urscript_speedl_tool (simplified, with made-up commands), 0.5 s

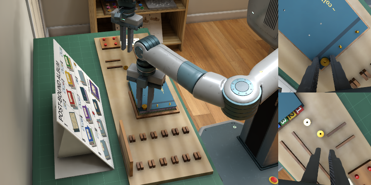R -31 820 1225, 0 100 0, -85 0 52, 20. L 45 860 903, 0 100 1, 92 0 -38, 27. Base. Camera 924, 2 66 75, 100 -3 0

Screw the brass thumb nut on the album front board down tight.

right: speedl(in_tool([0.000, 0.000, 0.000, 0.00, 0.00, 0.00]), a=5)
right: rq_move(215)
left: speedl(in_tool([0.001, 0.000, 0.000, 0.00, -0.01, -1.28]), a=5)
left: rq_move(255)
set_base([0.000, 0.000, 0.000])
